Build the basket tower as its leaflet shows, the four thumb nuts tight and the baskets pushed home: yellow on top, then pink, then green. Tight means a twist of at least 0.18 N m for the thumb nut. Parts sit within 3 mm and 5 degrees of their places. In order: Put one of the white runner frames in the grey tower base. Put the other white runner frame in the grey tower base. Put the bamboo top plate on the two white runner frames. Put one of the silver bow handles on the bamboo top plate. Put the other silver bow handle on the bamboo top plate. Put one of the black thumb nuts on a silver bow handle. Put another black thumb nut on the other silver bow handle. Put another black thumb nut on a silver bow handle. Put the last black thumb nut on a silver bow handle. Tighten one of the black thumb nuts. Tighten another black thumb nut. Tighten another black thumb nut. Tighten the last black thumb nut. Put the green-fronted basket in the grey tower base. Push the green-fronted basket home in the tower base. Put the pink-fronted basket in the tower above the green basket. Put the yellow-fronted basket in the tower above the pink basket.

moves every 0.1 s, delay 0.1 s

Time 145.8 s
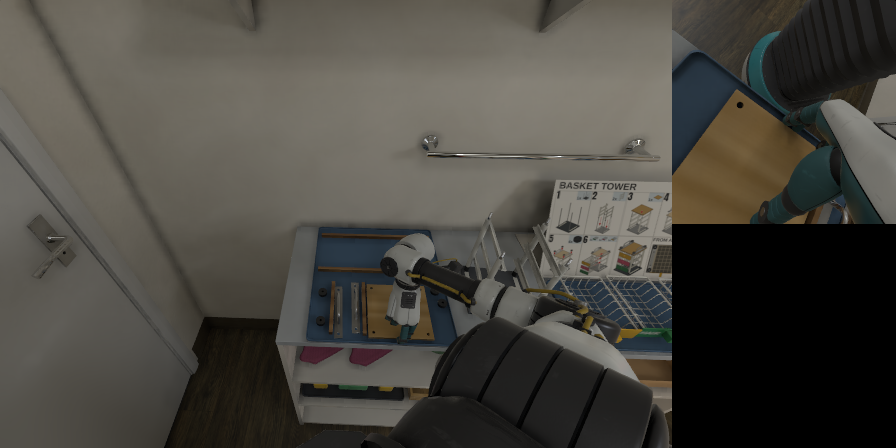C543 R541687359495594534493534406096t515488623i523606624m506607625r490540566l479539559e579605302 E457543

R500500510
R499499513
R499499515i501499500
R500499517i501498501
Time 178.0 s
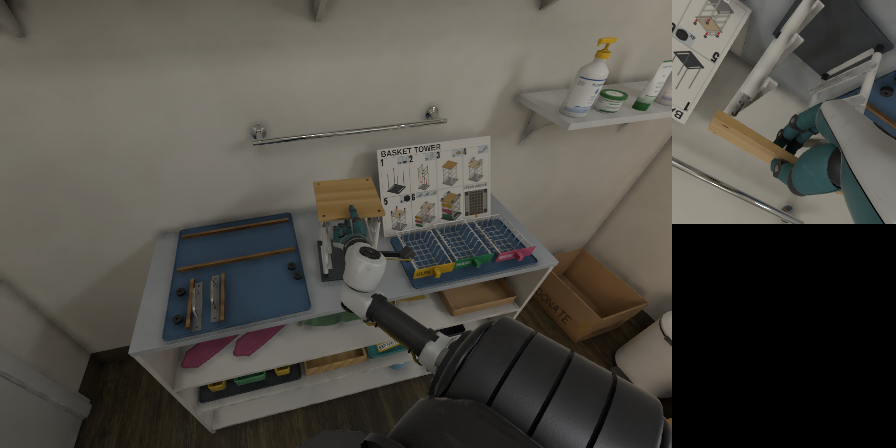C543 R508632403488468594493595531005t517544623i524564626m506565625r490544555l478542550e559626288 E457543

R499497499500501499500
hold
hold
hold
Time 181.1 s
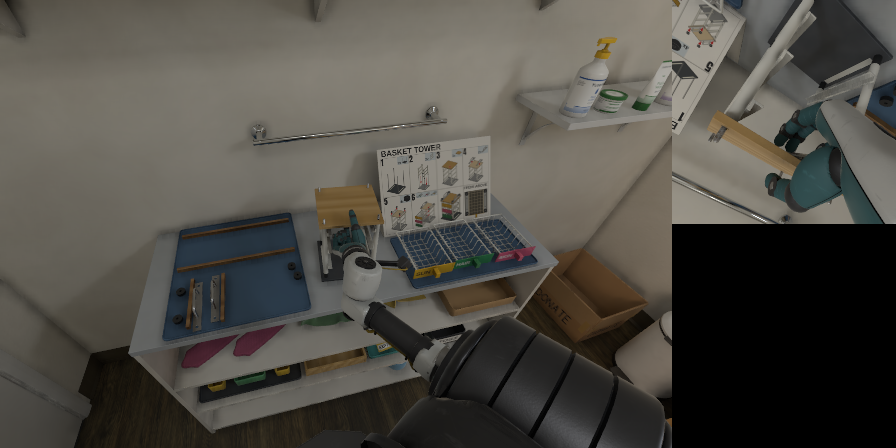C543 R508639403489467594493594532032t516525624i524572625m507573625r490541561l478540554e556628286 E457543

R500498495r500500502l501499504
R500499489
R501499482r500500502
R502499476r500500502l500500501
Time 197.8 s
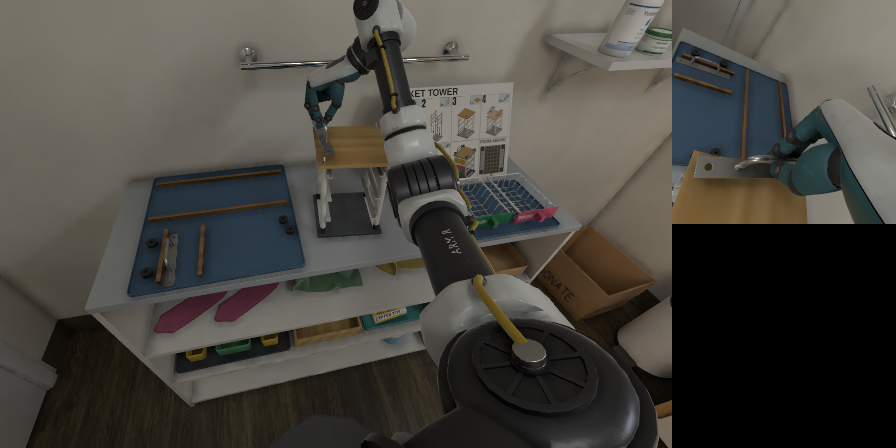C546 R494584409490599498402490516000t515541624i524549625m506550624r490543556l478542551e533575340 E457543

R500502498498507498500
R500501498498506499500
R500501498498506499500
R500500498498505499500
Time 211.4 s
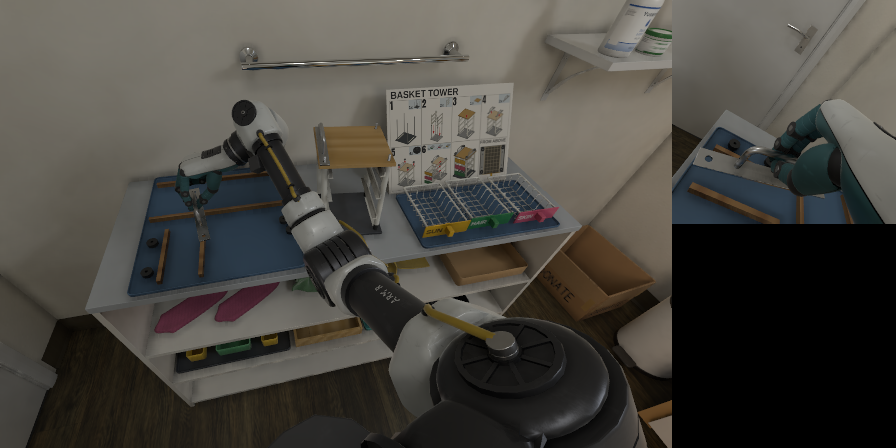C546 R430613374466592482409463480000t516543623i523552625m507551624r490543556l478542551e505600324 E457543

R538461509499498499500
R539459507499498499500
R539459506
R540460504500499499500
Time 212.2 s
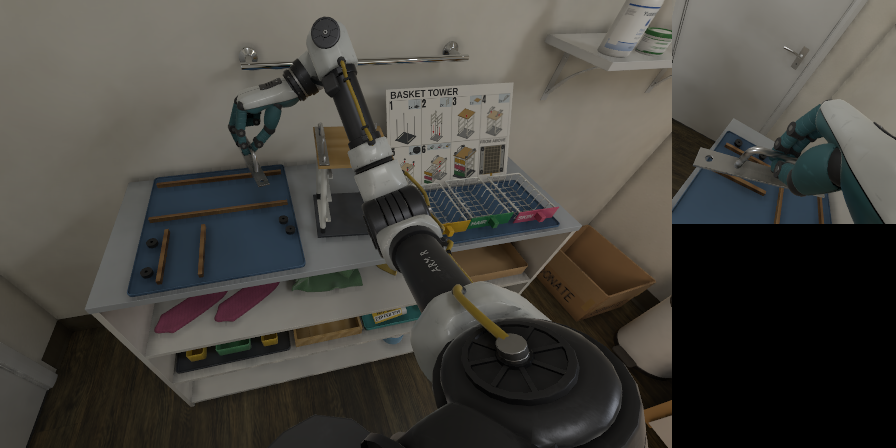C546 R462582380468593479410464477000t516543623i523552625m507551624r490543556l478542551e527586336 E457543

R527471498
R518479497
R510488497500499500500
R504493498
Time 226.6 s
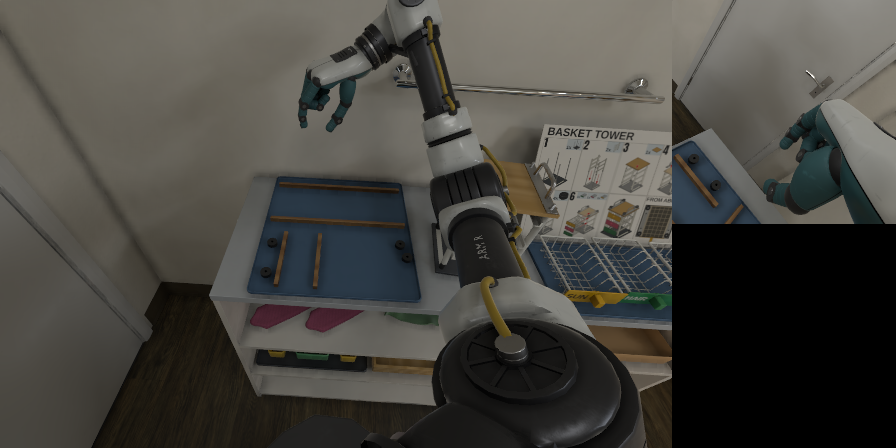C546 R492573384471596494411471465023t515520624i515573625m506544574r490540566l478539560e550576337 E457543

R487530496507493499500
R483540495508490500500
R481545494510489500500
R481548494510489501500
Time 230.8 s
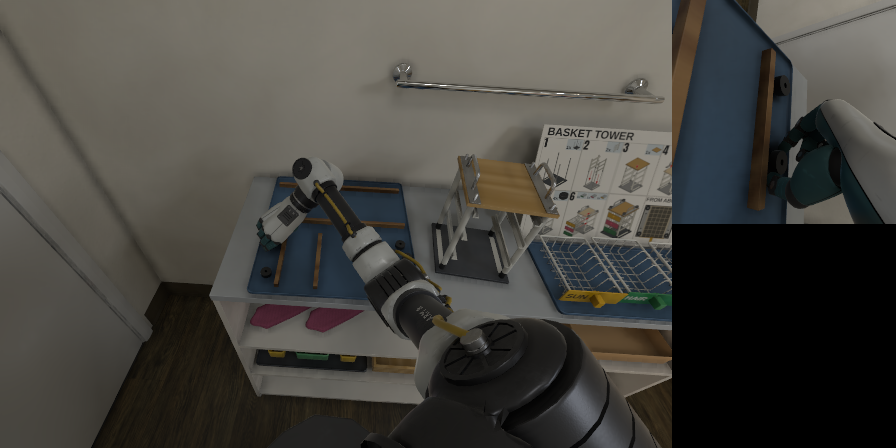C546 R464653380458587527445500416011t515529624i515566626m506544574r490540566l478539560e529613318 E457543

Rt501510497i501490497m500500497l501500497
Ri501491497m500500497r500500497
Ri501491498m500500497r500500497l501501497
Rt500510498i501491498m500500497r500500497
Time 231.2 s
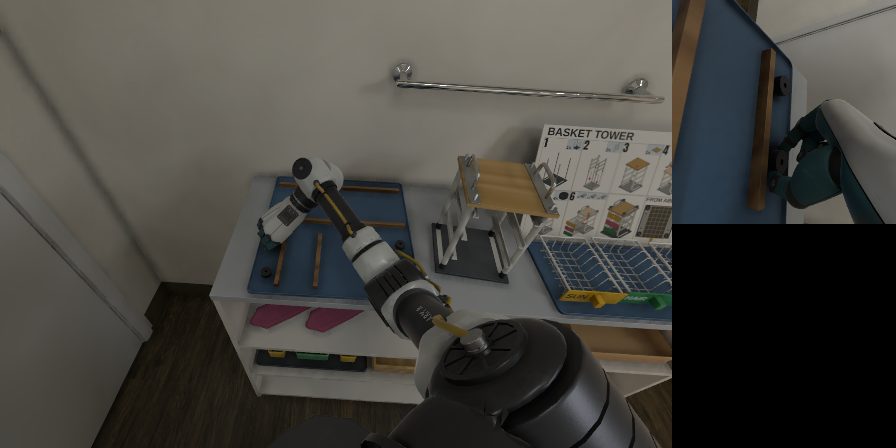C546 R464653380458587527445500416010t515529624i515565625m506544571r490540563l479539557e529613318 E457543

Rt501508498i501493498m500500497r500500497l501500498
Rt500504499i500496499m500500497r500500497l500500498
Rt500503499i500497499m500500497r500501498l500500498
Rl500501499
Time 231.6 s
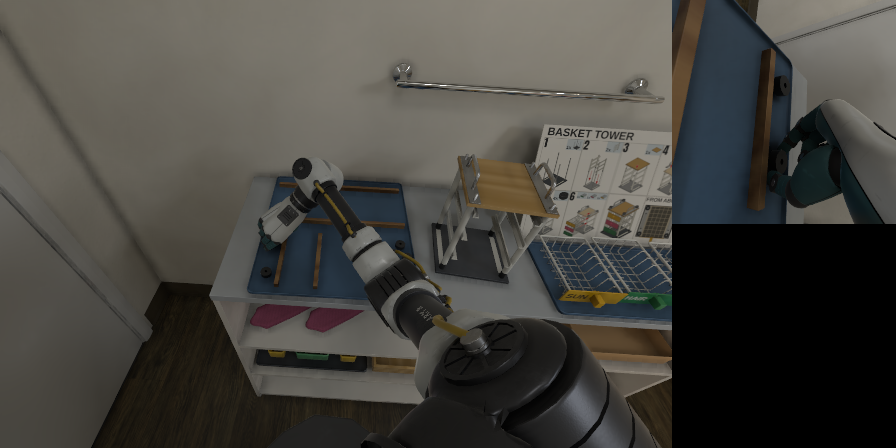C546 R464653380458587527445500416010t515529624i515565625m506544568r490540560l479540554e529613318 E457543

Rr499502500
R500496499
R500493499
R500486500
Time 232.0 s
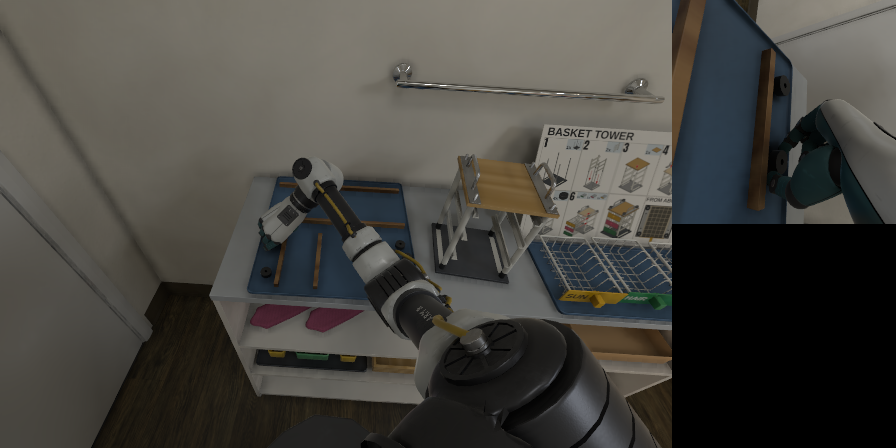C546 R464652380458587527445500416011t515529624i515566625m506544566r490542559l479541553e529613318 E457543

R499479502500502500500
R499471508500505500500
R499464514500508499500m500500501
R499459519500511499500
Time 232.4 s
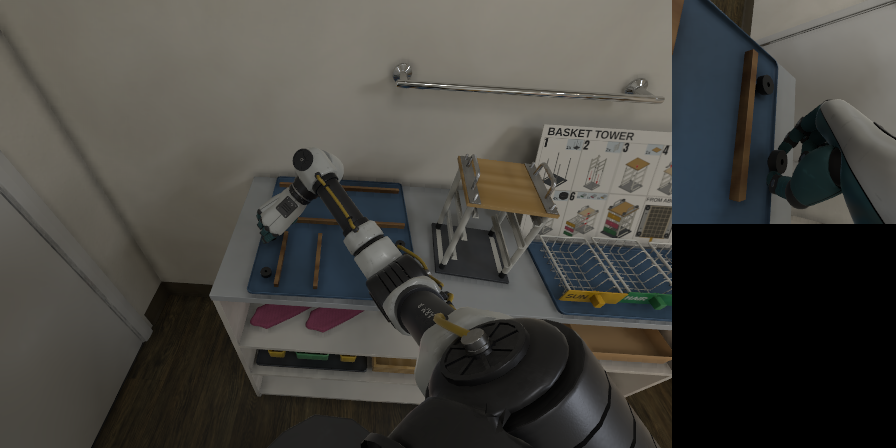C546 R464645382459587529443500418011t515529624i515566625m506544566r490542559l479541553e530611320 E457543

R498456523500514499500
R500456524500516500500
R502456524501516500500
R504456524501516500500
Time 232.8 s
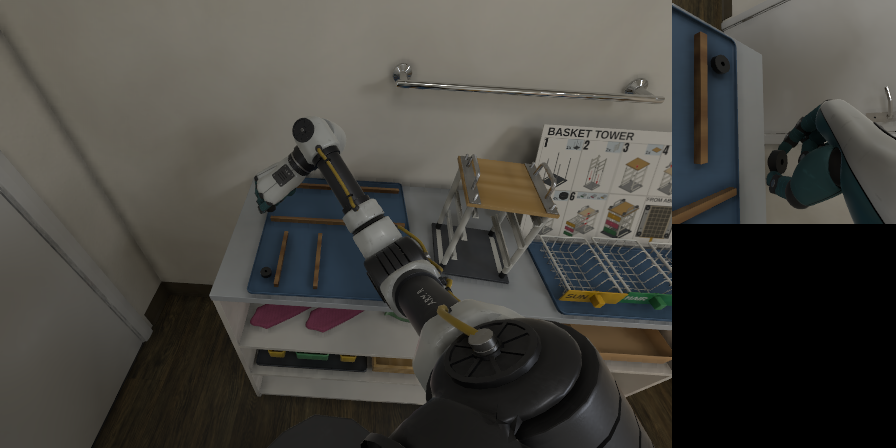C546 R464629391466587535429500430011t515529624i515566625m506544566r490542559l479541553e529605325 E457543

R506456522500516500500
R508455521500517500500
R510455520501517500500
R512455519501517500500
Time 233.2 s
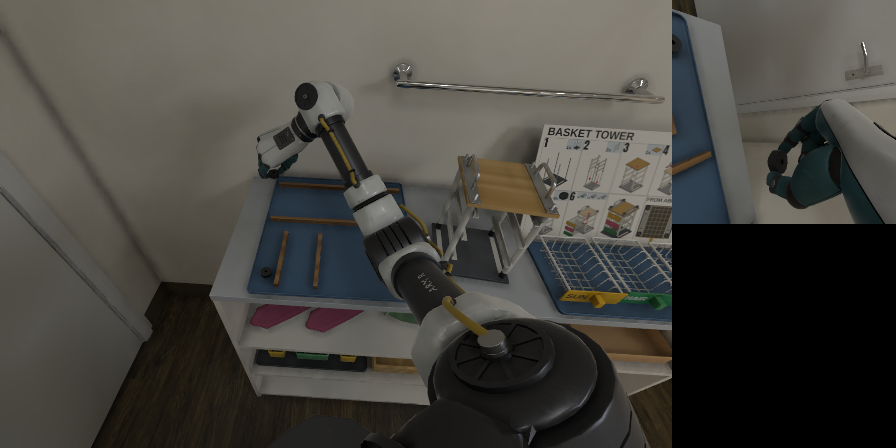C546 R467611402475587542414501448011t515529624i515566625m506544566r490542559l479541553e527598330 E457543

R515455518501518500500
R515457516501517500500
R514463513501515501500
R512471509501512501500
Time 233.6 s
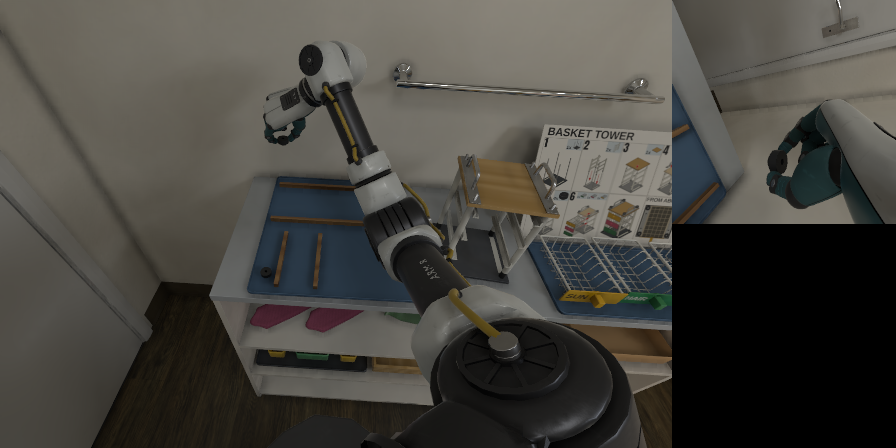C546 R473594410486587548404501471011t515529624i515566625m506544566r490542559l479541553e526591334 E457543

R509479506501508500500
R505487502501504500500
hold
hold
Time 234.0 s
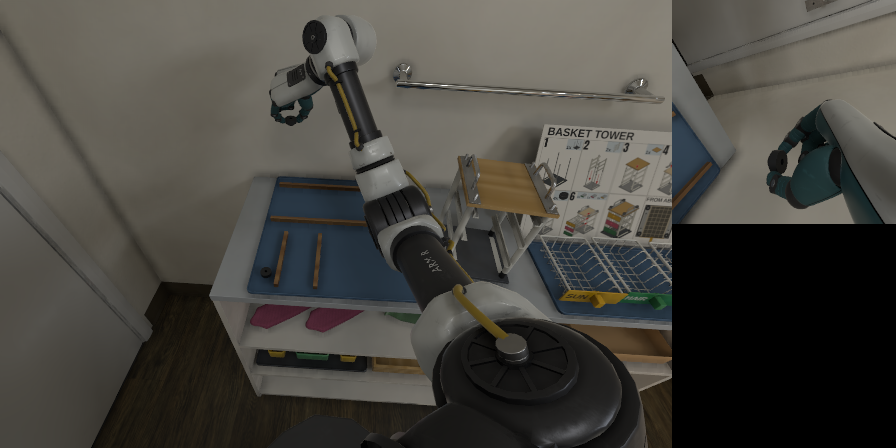C546 R477585413492586550401500483011t515529624i515566625m506544566r490542559l479541553e526587336 E457543

hold
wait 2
R500499498
hold
hold
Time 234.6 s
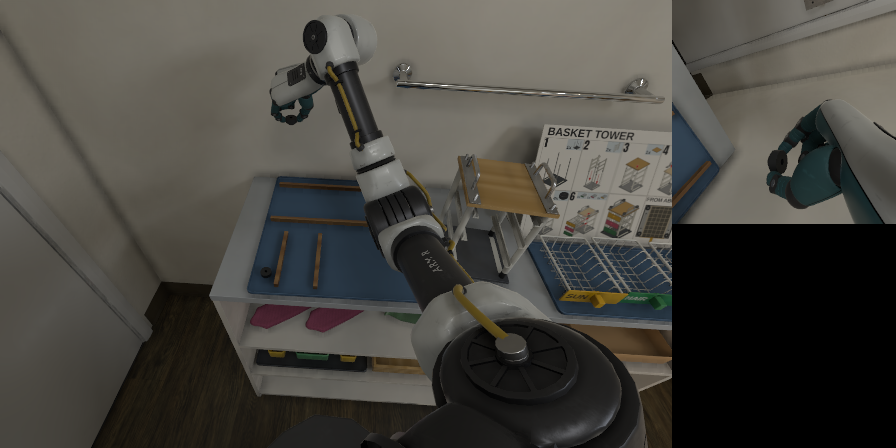C546 R477585413492586550401500483011t515529624i515566625m506544566r490542559l479541553e526587336 E457543

hold
B499500496
B497499485
B493499470
B490499455
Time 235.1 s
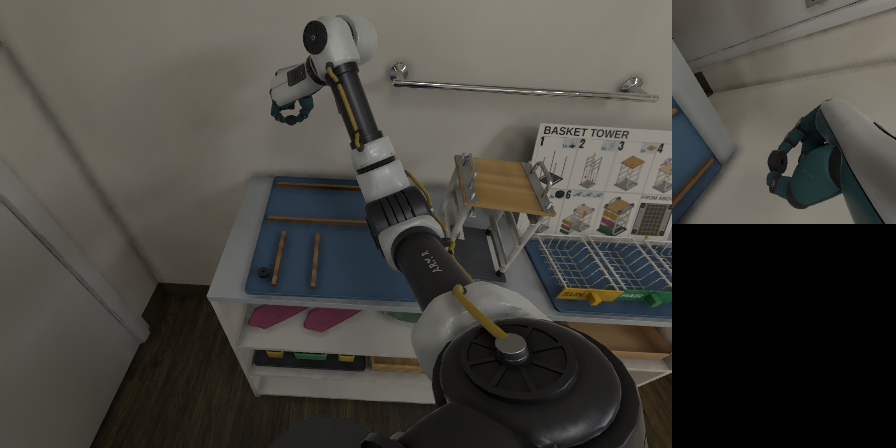C546 R477585413492586550401500483011t515529624i515566625m506544566r490542559l479541553e527587335 E457543

B487498443
B485498436
B485498431
B485498433
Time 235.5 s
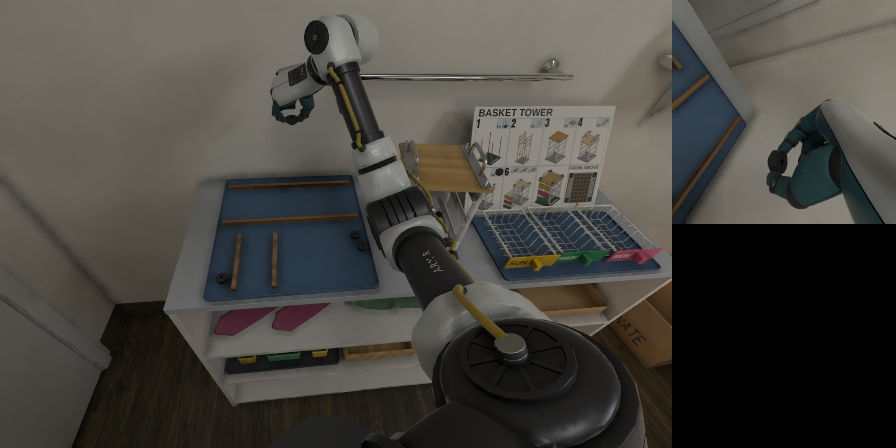C546 R477585413492586550401500483011t515529624i515566625m506544566r490542559l479541553e527588335 E457543

B486498438
B489498448
B492499461
B494499476
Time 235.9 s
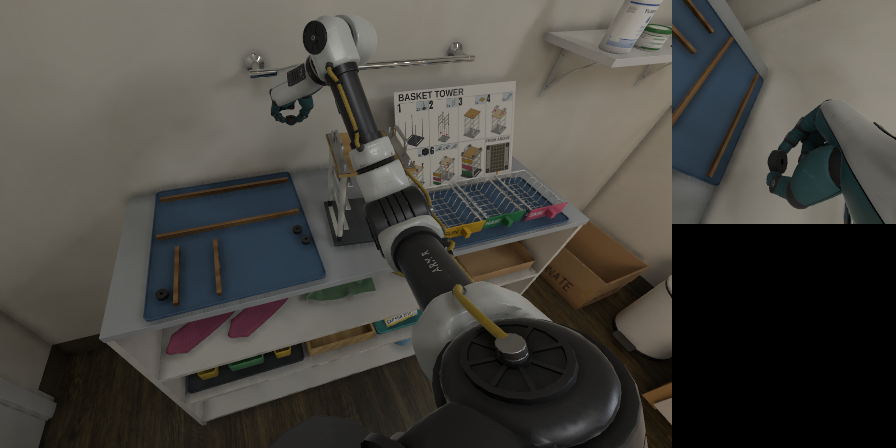C546 R476585413491586550401500483011t515529624i515566625m506544566r490542559l479541553e526588336 E457543

hold
hold
hold
hold
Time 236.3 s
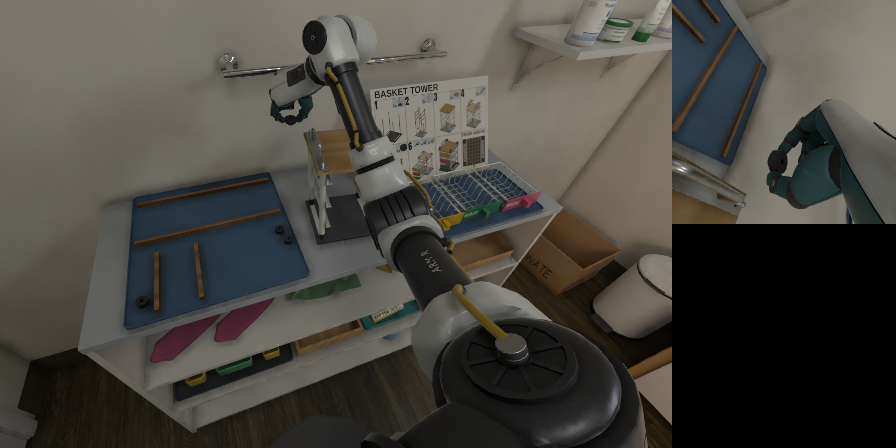C546 R476585413491586550401500483011t515529624i515566625m506544566r490542559l479541553e526587336 E457543

hold
hold
hold
hold
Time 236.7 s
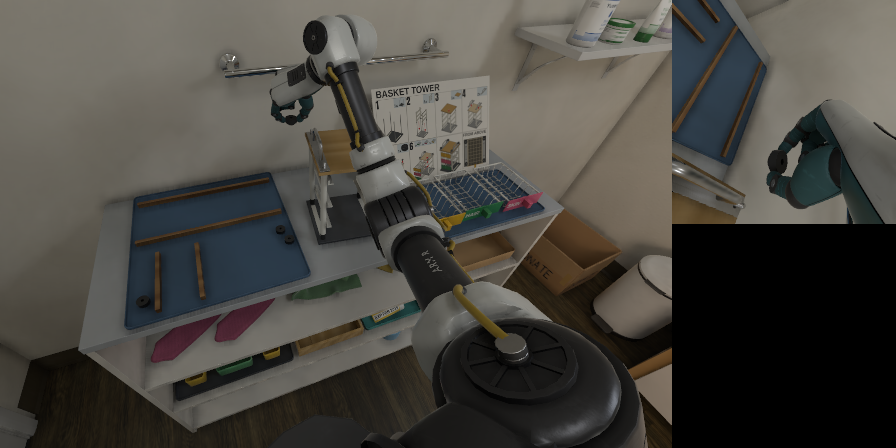C546 R477585413492586550401500483011t515529624i515566625m506544566r490542559l479541553e527587336 E457543

R501497501500501500500
R504496503500503500500
R509495506500506501500
R514495509500508501500
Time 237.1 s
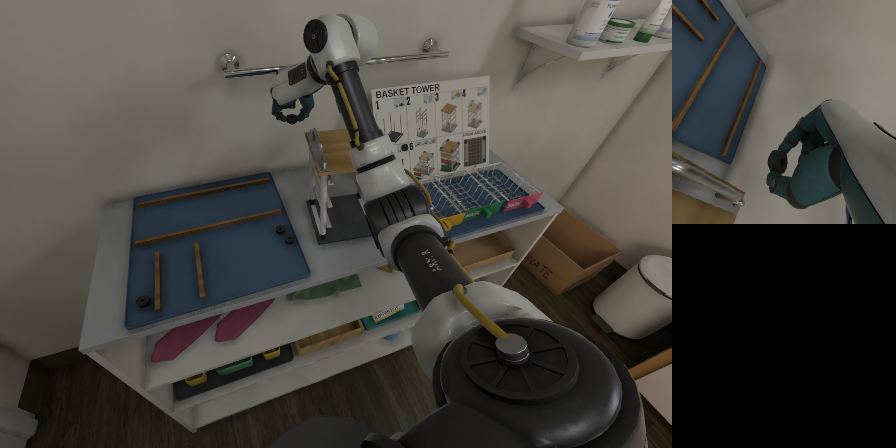C546 R478585414492586550401500485011t515529624i515566625m506544566r490542559l479541553e526587336 E457543

R517498510500509500500
R518502509500509500500
R515507506500507499500t499504499
R512509502500505499500
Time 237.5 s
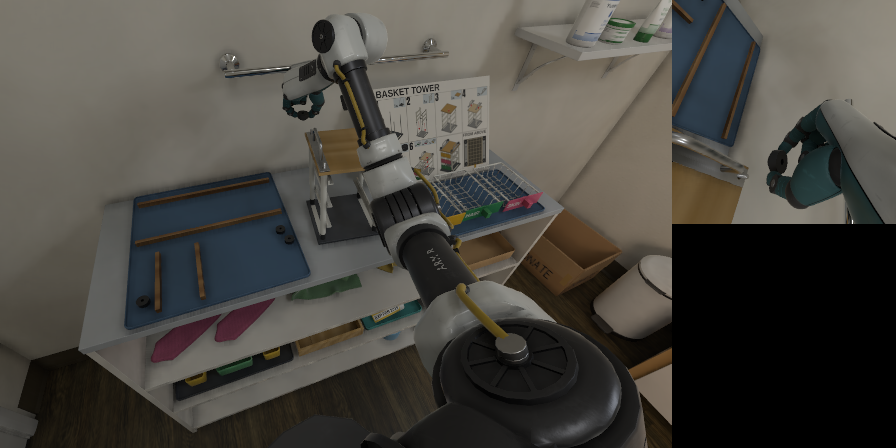C546 R484585419498586550400499497011t515529624i515566625m506544566r490542559l479541553e530586336 E457543

R506509500
R502506499
R500503498
hold
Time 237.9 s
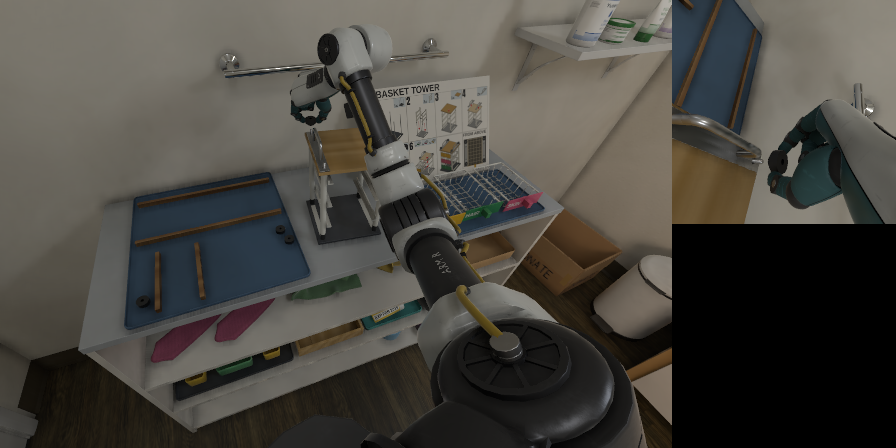C546 R487589420501587550400500501010t514529624i515566625m506544566r490542559l479541553e533588335 E457543

hold
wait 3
R500499499
R501500499500500501500
R501501499
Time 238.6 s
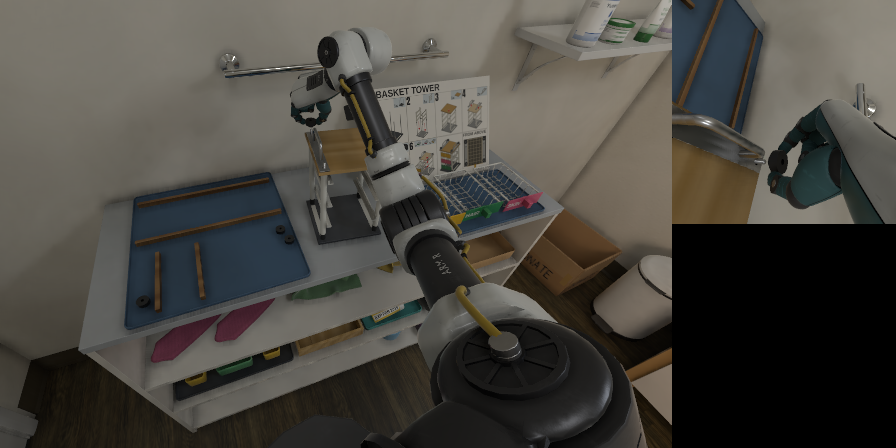C546 R487590420501587550400500501010t514529624i515566625m506544566r490542559l479541553e533589335 E457543

R501501499500500502500
R500502498
R500503498
R500503498
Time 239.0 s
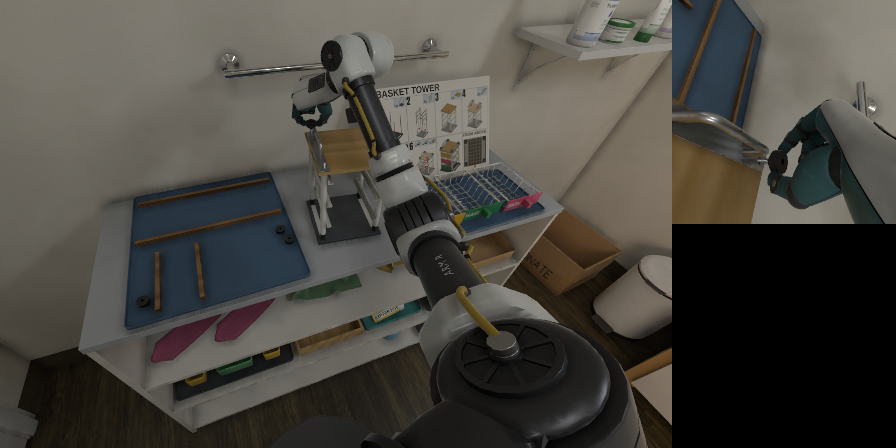C546 R488591420499587550400498501010t514529624i515566625m506544566r490542559l479541553e535589335 E457543

R500504498
R500504498
R500503499t502504500
R500501499
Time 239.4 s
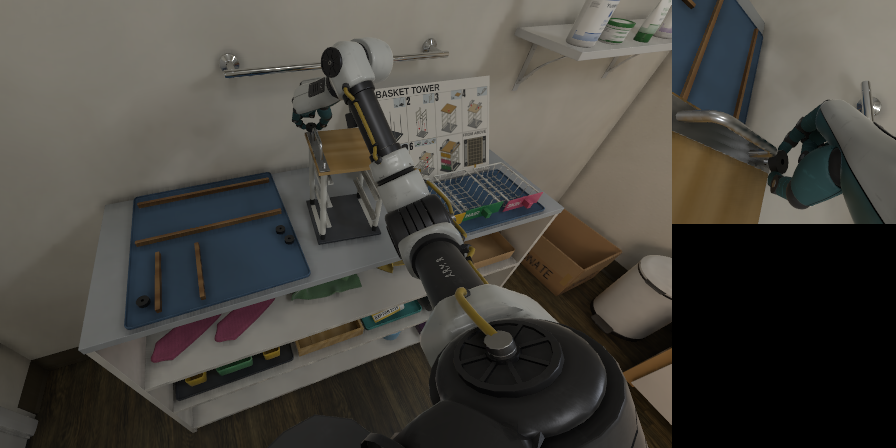C546 R488593420499587550400498501010t514529624i515566625m506544566r490542559l479541553e536591334 E457543

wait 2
Rt501502499
Rt500501500i500499500
Rt500499500i500501500
Rt500497500i500503500
R500498498t500496500i500504500
hold
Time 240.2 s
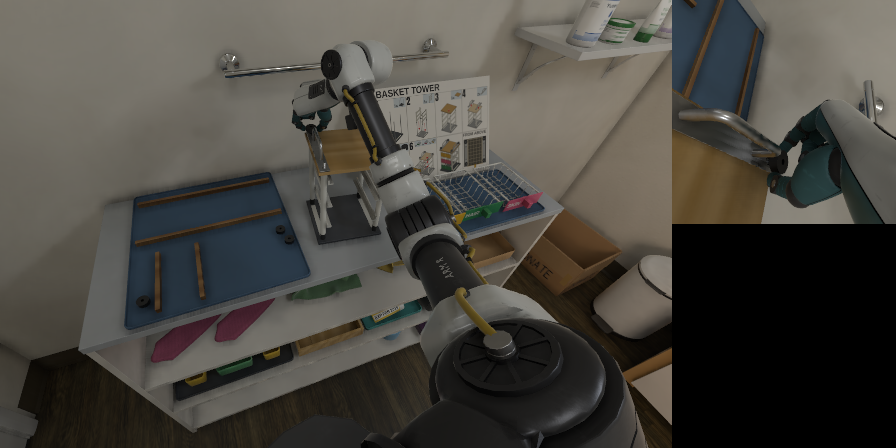C546 R488594420499587550400498501013t514528624i515568625m506544567r490542559l479541553e536591334 E457543

Rt501496500i500501500m500500502r500500502l500500502
Rt501497500m500500505r500499505l500499504
R500497498i500501500m500500506
R500494496m500500505r500498503l501498503
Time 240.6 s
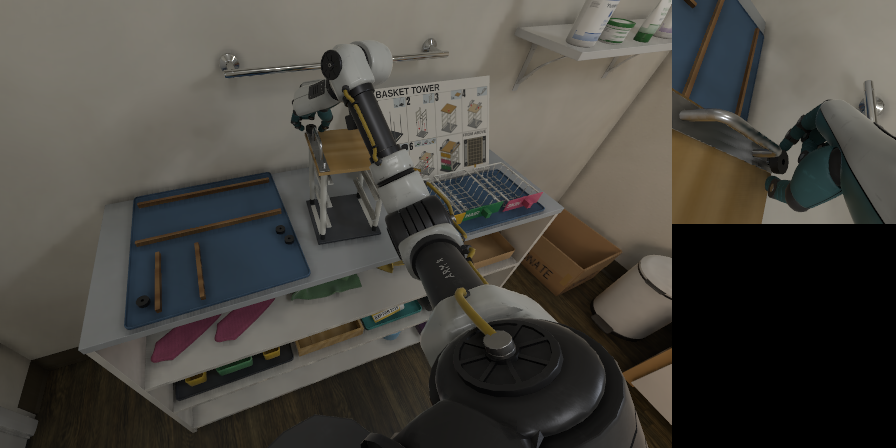C546 R488594420499587550400498501018t514524624i515570625m506544569r490541561l478540555e536591334 E457543

R500490494m500500502r500500502l501499502
R500485491m500500502r500500502
R500482489l500500501
R500483490
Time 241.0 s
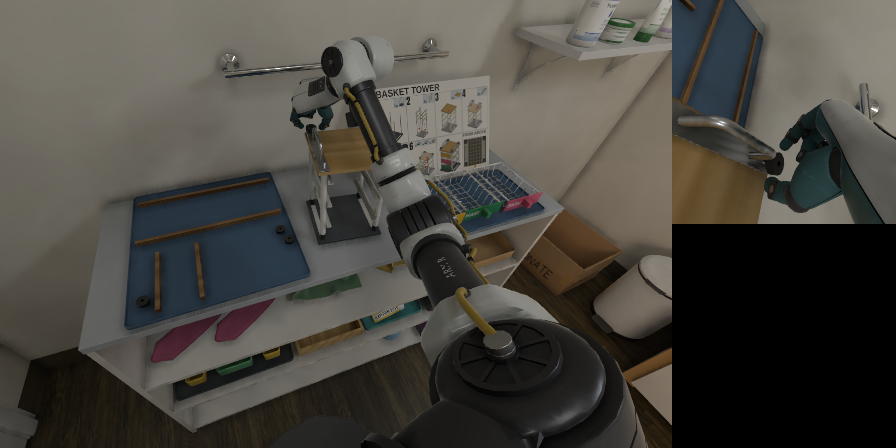C546 R488591418499587550400498501020t515523624i515572625m506543573r490540565l479539559e536590334 E457543

R500487492
R500492495
hold
hold
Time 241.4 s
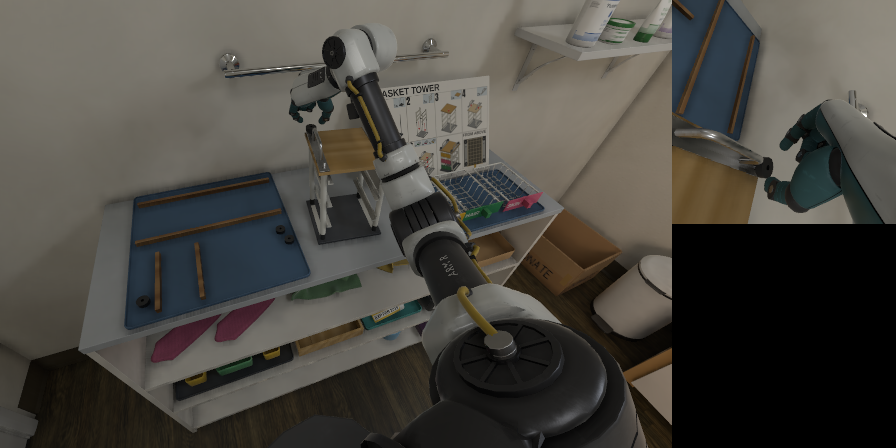C546 R488586416499587550400498501020t515523624i515572625m506543574r490541566l478539559e537589334 E457543

hold
R498495496500499499500t500498500i500501500
R494490493501497499500
R487485487502493498500
R480483482502490498500
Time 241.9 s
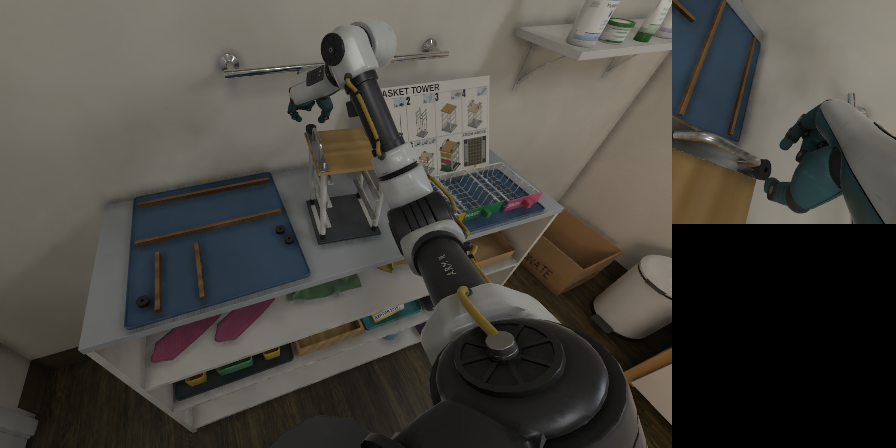C546 R487585415499587550400499499021t515522624i515573625m506543574r490541566l478539559e536589335 E457543

R473485476502487497500
R468490472502485497500
R466499471501484496500
R464507471499483496500
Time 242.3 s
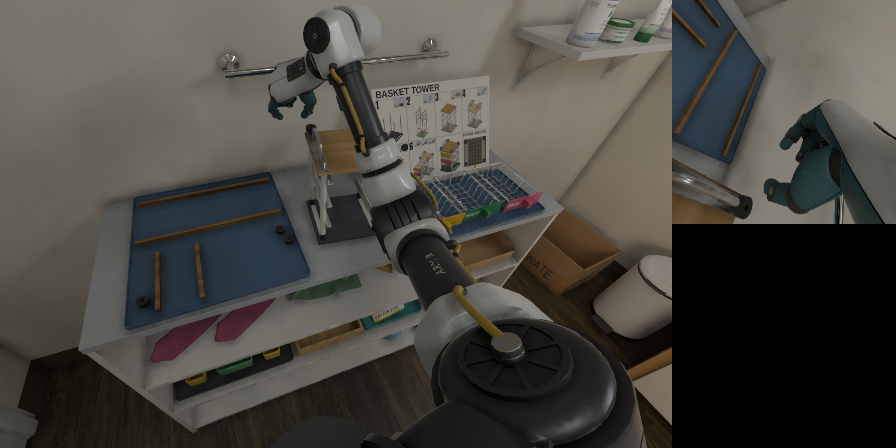C546 R476580406493585552402503482022t515521624i515573625m506543574r490541566l478539559e528589335 E457543

R464515472498483497500
R464521471498484498500
R466525471498484498500
R467526472497485498500
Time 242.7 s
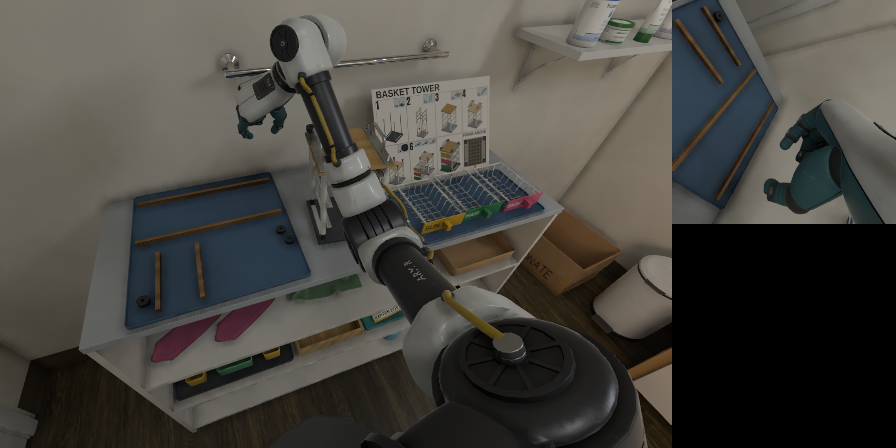C546 R461586395485586548409507460022t515521624i515573625m506543574r490541566l478539559e517593332 E457543

R468527472497485499500
R468529472497485499500
R469529472497486500500
R470530472497486500500
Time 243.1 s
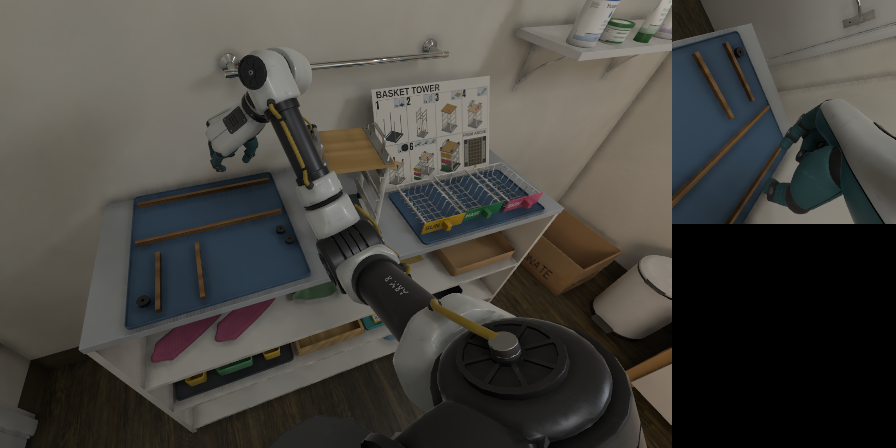C546 R448598384477588541420507441022t515521624i515573625m506543574r490541566l478539559e507599326 E457543

R472530471498486500500
R472530470498486500500
R472531469498486501500
R473531469498486501500
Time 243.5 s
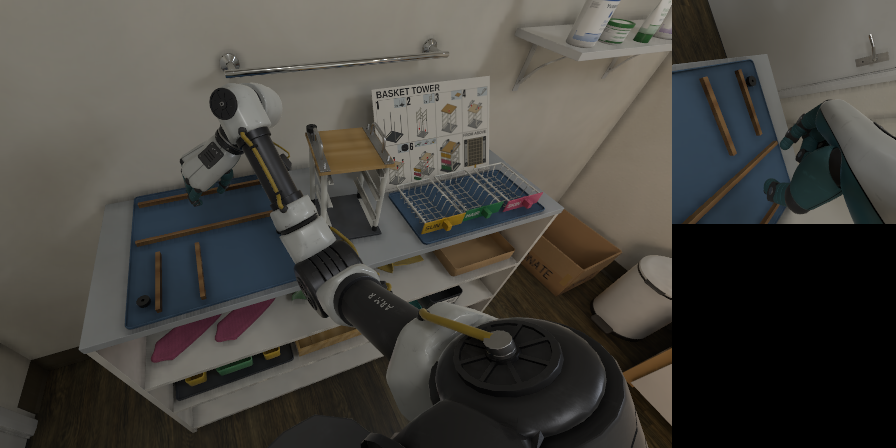C546 R435611372470590532433504426022t515521624i515573625m506543574r490541566l478539559e499604319 E457543

R473530469498486502500
R473530468499486502500
R473530466499486502500
R474530465500485502500
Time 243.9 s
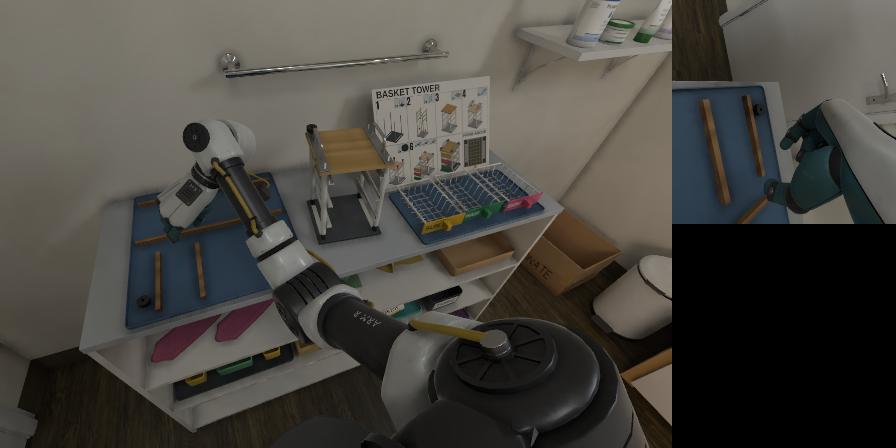C546 R424625360462590523449501414022t515521624i515573625m506543574r490541566l478539559e492608310 E457543

R474530465500484503500
R474529465501484503500
R477525468501486503500
R481521471501488503500
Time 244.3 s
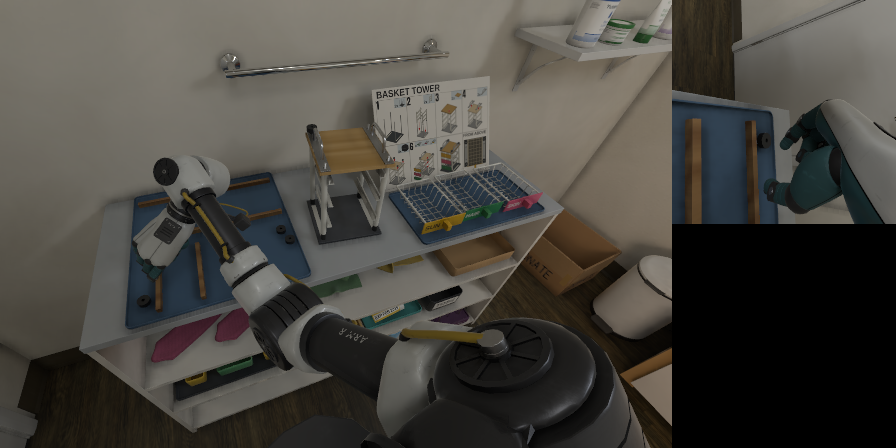C546 R413638346455588514469499405022t515521624i515573625m506543574r490541566l478539559e485610302 E457543

R487515479501491502500
R492508486501494501500
R497502493
R499500496500499500500
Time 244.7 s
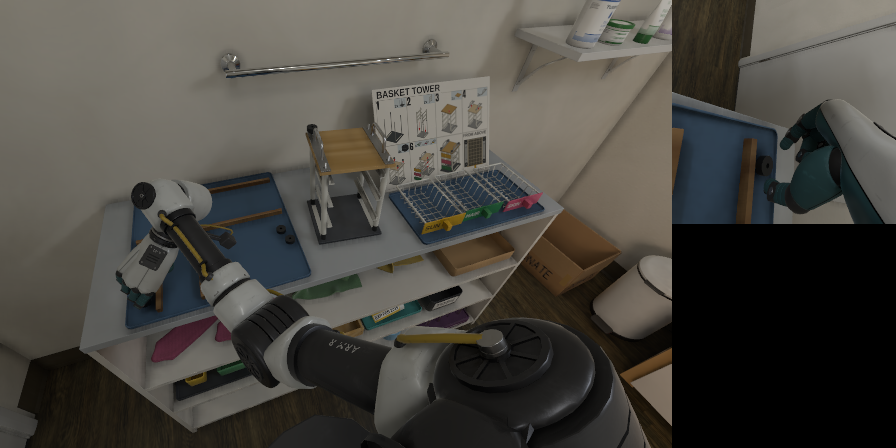C546 R407645337451587509483500402022t515521624i515573625m506543574r490541566l478539559e481610297 E457543

hold
R500498499
hold
hold
hold
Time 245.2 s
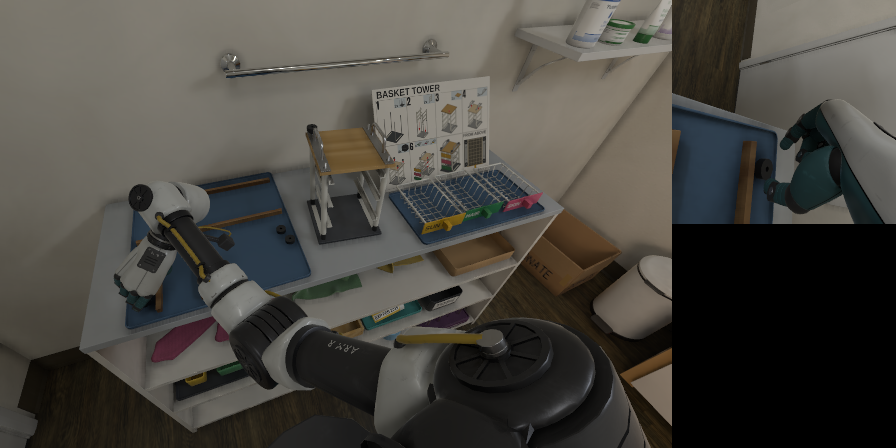C546 R406645336451587508484500401022t515521624i515573625m506543574r490541566l478539559e480610297 E457543

R501498500
hold
hold
R500499499
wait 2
R498502499
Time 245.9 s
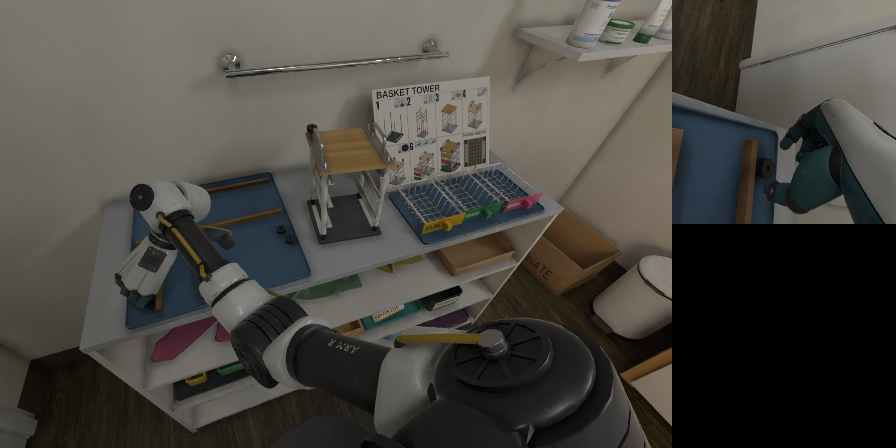C546 R407645336451587508484500401022t515521624i515573625m506543574r490541566l478539559e481610297 E457543

R495506499
R492512500
R490514500
R492513500
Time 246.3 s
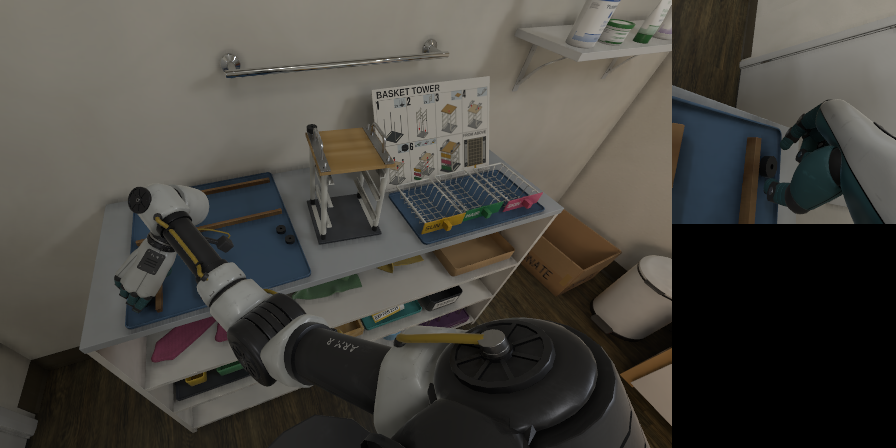C546 R405648337451587508484500401022t515521624i515573625m506543574r490541566l478539559e479608298 E457543

R494508499
R498503499
R500500499
Rt501499500
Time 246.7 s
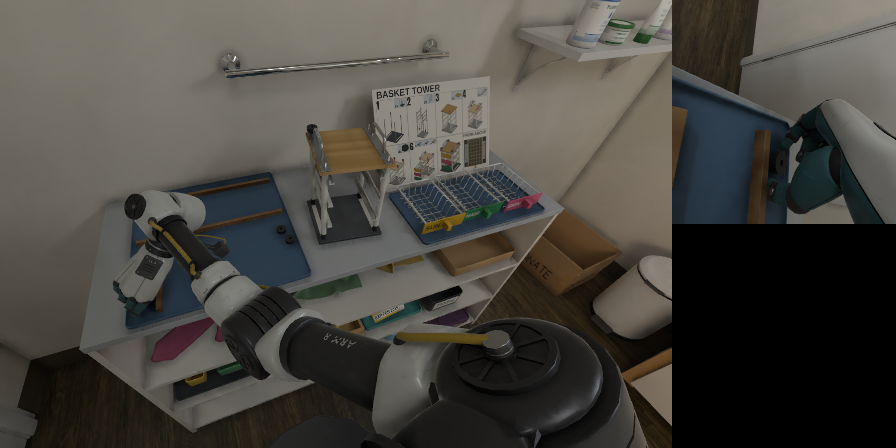C546 R402653337451587508484500401022t514521624i515573625m506543574r490541566l478539559e478606299 E457543

Rt501511500i500489500
hold
Rt501502500i500497500
Rt501505499i501496499m500500499r500500499l501500499
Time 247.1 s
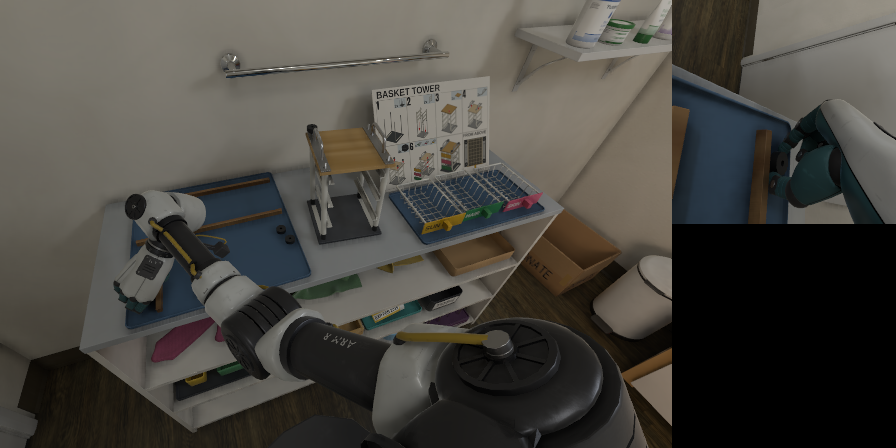C546 R402653337451587508484500401010t515529625i515565626m506543574r490541566l478539559e478606299 E457543

Rt501509497i502492497m500500497r500500497l501501498
Rt501512497i501489497l501500497
Rm500500497r500500497l501500497
Rm500500497r500500497l501500497
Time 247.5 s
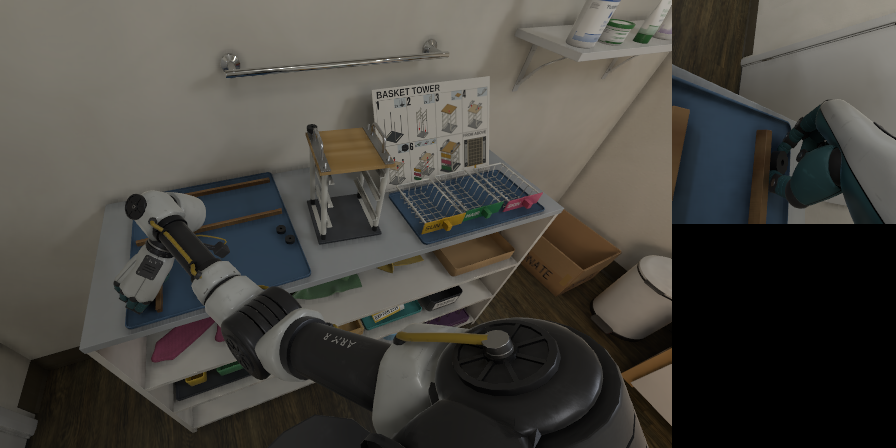C546 R402653337451587508484500401009t515530624i515564625m507544572r490540563l479539557e478606299 E457543

Rm500500497
Rm500500497r500500497l500500498
Rm500500497l500500498
hold
Rm500500497r500501497l500501498
hold
R500495499
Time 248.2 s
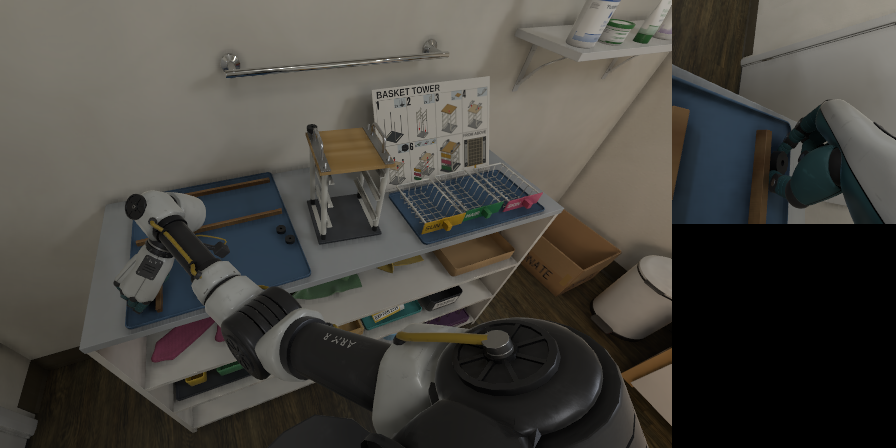C546 R402653337451587508484500401009t515530624i515564625m507544566r490540559l479539553e478606299 E457543

R500490499m500501498r500501499l500501499
R502483502500501500500
R505478506500504500500
R511474514500508500500r499501499l500501500
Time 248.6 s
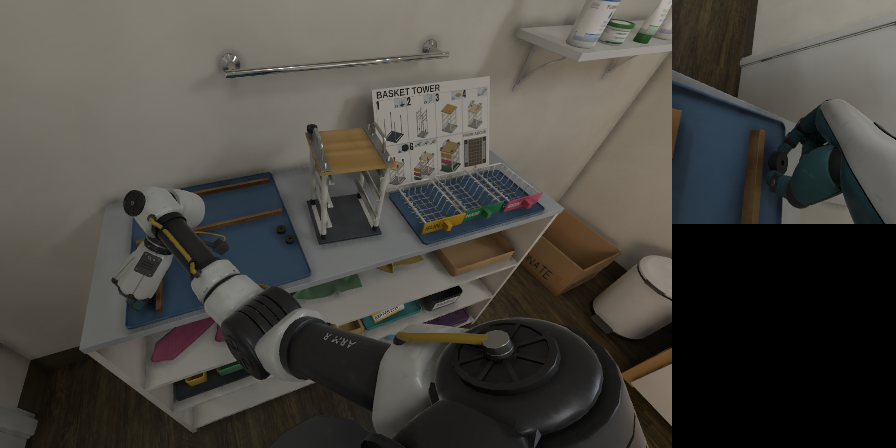C546 R402649338451587508483500401009t515530624i515564625m507545563r490542557l478541551e478606299 E457543

R516472521499511501500
R521471528499514501500
R525470532499516500500
R528469533500517500500
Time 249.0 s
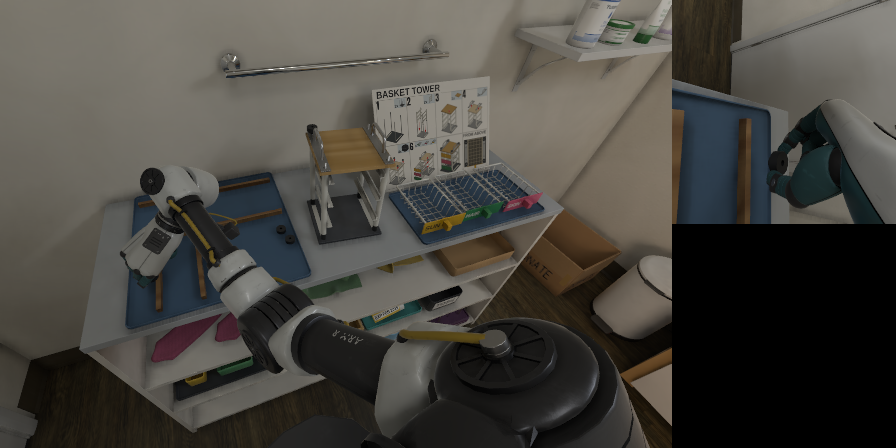C546 R409639346452586515469499405010t515530624i515564625m507545563r489542556l478542551e484608302 E457543

R528469531500516500500
R529468530500516500500
R529466529500516499500
R529466527501515499500
